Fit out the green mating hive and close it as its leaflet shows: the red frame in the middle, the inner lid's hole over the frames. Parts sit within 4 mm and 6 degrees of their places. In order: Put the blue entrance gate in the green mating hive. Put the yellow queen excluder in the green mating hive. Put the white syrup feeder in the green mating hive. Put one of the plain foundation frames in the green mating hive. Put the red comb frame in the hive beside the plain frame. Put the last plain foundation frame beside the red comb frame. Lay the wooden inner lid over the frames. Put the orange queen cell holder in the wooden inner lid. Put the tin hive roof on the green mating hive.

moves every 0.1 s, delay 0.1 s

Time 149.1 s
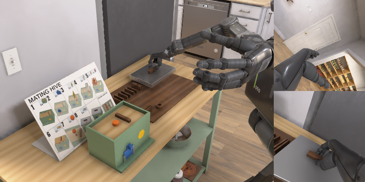C533 R523701638474596497423481561013t515531624i523560626m506559625r491540561l479540554e625628614 L535556375403484519521484596096t515512623i521394624m504394625r487393622l472396602e653578356

R491448472499500500500m500491496r500501497l500500498e510501499
R487457461e502504499
R484468453499500500500
R482477448499499500500r499501499l500501499
R482482444498499500500
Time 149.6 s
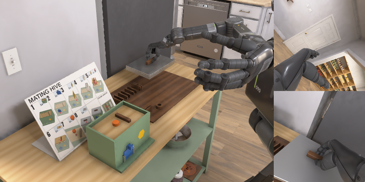C533 R518680621473596496423481561013t515531624i524559625m506559625r490541557l479540552e628628614 L535556375403484519521484596096t515512623i521394624m504394625r487393622l472396602e653577356

R483484444498499501500
R484486443r500501499l500501499
R484488443499500500500
R484489443499500500500
R484489442499499500500
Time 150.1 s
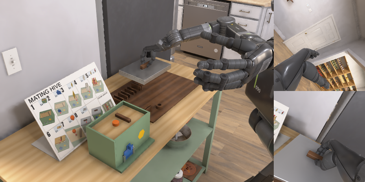C533 R510673593473596493423482561013t515531624i524559625m506559625r490542556l478541551e617627613 L535556375403484519521484596096t515512623i521394624m504394625r487393622l472396602e653577356

R484489442499499500500
R484489443e457493488
R485490443e456490484 Le500498500
R485490442500499500500e454490480
R485491442e453492476
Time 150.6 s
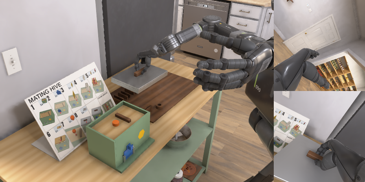C533 R502669564472596492422483560013t515531624i524559625m506559625r490542556l478541551e596624607 L535556375403484519521484596096t515512623i521394624m504394625r487393622l472396602e653577356

R485491442e453492472
R485492443501500500500e453492467
R485493442502499500500e453491461
R485495442502499499500e457492460
R484495443e459495455
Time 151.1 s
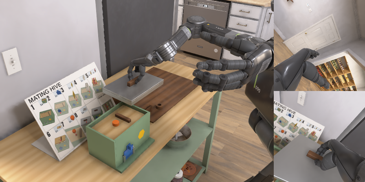C533 R495666534473596493421482559013t515531624i524559625m506559625r490542556l478541551e573620592 L535557374403484519521484596096t515512623i521394624m504394625r487393622l472396602e653577356

R484497443501500499500e463495453
R484499443e466498450
R484500444501500500500e470499448
R484503444501499500500e474500446
R484507444
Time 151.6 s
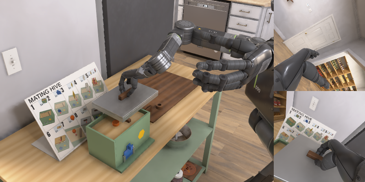C533 R487666506475597495421482559013t515531624i524559625m506559625r490542556l478541551e554618567 L535557374403484519521484596096t515512623i521394624m504394625r487393622l472396602e653577356

R485508450
R488509461500500501500
R492508475
hold
R500499500
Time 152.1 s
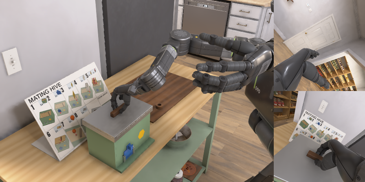C533 R481671484475597496421482558013t515531624i524559625m506559625r490542556l478541551e547621544 L535557373403484519521484596096t515512623i521394624m504394625r487393622l472396602e653577356

hold
hold
hold
R501498500
hold
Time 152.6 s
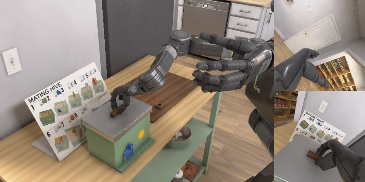C533 R480671485474597496421481558013t515531624i524559625m506559625r490542556l478541551e547622544 L535557374403484519521484596096t515512623i521394624m504394625r487393622l472396602e653577356

hold
hold
hold
hold
R502498502
R503497503
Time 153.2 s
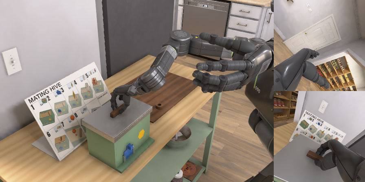C533 R481671485474597496421481558013t515531624i524559625m506559625r490542556l478541551e547622544 L535557374403484519521484596096t515512623i521394624m504394625r487393622l472396602e653577356

R503497504
hold
R501498502
hold
hold
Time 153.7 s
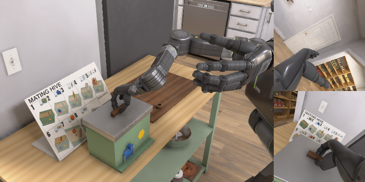C533 R481671485474597496421481558013t515531624i524559625m506559625r490542556l478541551e547621545 L535557374403484519521484596096t515512623i521394624m504394625r487393622l472396602e653577356

R501499501500500499500
R501500501499501498500
R500502501499501498500
R500503501498501498500
R500503501498500498500
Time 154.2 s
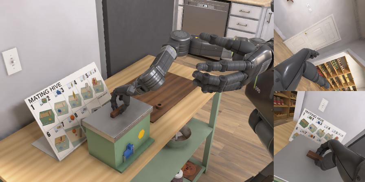C533 R481672485476597495421484559013t515531624i524559625m506559625r490542556l478541551e547622544 L535557374403484519521484596096t515512623i521394624m504394625r487393622l472396602e653577356

R500503502499500499500
R501503502
R501503501e500499499
R501503501e500499499
R501503501e500499499
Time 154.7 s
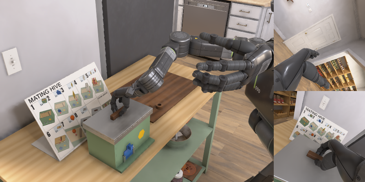C533 R480674485478597494421486559013t515531624i524559625m506559625r490542556l478541551e547623544 L535557374403484519521484596096t515512623i521394624m504394625r487393622l472396602e653577356

R501504501
R501503501
R502503502
R502503502
R501503501
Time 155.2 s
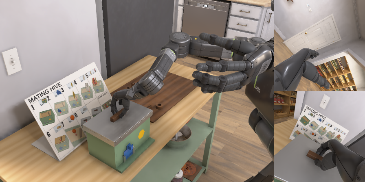C533 R480677485478597494421485559013t515531624i524559625m506559625r490542556l478541551e547624544 L535557374403484519521484596096t515512623i521394624m504394625r487393622l472396602e653577356

R501501501
hold
R501498501
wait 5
R501499501t502512497i499495499m500495498
Rt500501500i500499500m500499500
Rt500499500i500501500m500501500
Rt500499500i500501500m500501500
Rt500498500i500502500m500502500
Rt500498500i500503500m500503500
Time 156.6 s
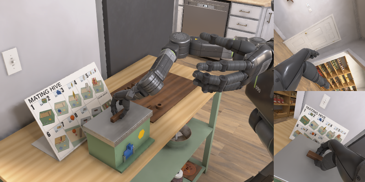C533 R480678485478597494421485559016t515529625i524561626m506561626r490542556l478541551e547624543 L535557374403484519521484596096t515512623i521394624m504394625r487393622l472396602e653577356

Rt500493500i500508500m500509500r500499502l500499501
Rt500488500i500513500m500513500r500498506l501498505
Rt500485500i500516500m500516500l500499504
Rt500486500i500515500m500514500l501499506
Rt500488500r500500502
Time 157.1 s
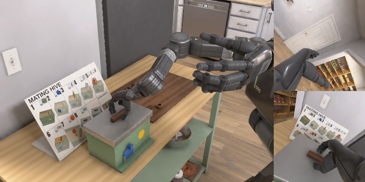C533 R480678485478597494421485559047t515516625i524578626m506578626r490540562l478540555e547624543 L535557374403484519521484596096t515512623i521394624m504394625r487393622l472396602e653577356

Rt500490499r500500502l501499504
Rt500492499r500500502l500500502
Rr500500502
R501495501r500500502
R501485501
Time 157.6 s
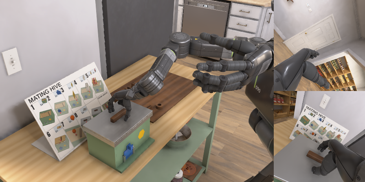C533 R481677485478597494421486559063t515506624i524584626m506584626r490540565l479539559e547624544 L535557374403484519521484596096t515512623i521394624m504394625r487393622l472396602e653577356

R505471503t500502501
R515459506500500499500t500504501
R528457510501500498500t500505501e505474515
R541464514501500496500t500503500
R549474516502500494500
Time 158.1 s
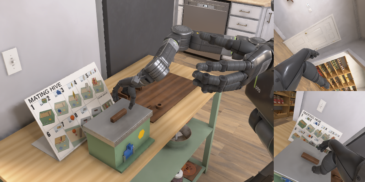C533 R488662487479598495420486559061t515508625i524584626m506584626r490540566l479539560e548617547 L535557374403484519521484596096t515512623i521394624m504394625r487393622l472396602e653577356

R552480517502500494500e509486523
R547484515502500495500e510479519
R536488512501500496500e509478512
R523492508501500496500e507481507
R511496504e504489503
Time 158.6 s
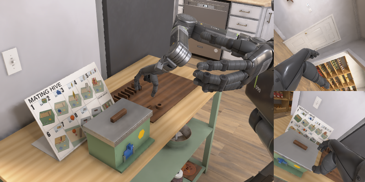C533 R510653494487599497419491559060t515509625i524584626m506584626r490540566l479539560e552607558 L535557374403484519521484596096t515512623i521394624m504394625r487393622l472396602e653577356

hold
hold
hold
hold
hold
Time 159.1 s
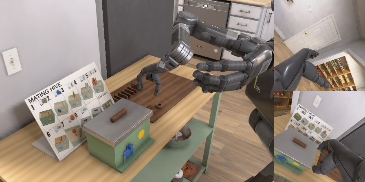C533 R511653495489599498419492559060t515509625i524584626m506584626r490540566l479539560e553605559 L535557374403484519521484596096t515512623i521394624m504394625r487393622l472396602e653577356

hold
hold
hold
hold
hold
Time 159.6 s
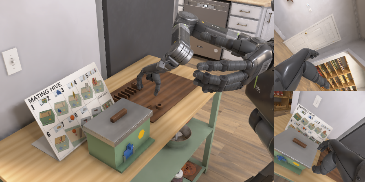C533 R511653495489599498419492559060t515509625i524584626m506584626r490540566l479539560e553605559 L535557374403484519521484596096t515512623i521394624m504394625r487393622l472396602e653577356

done
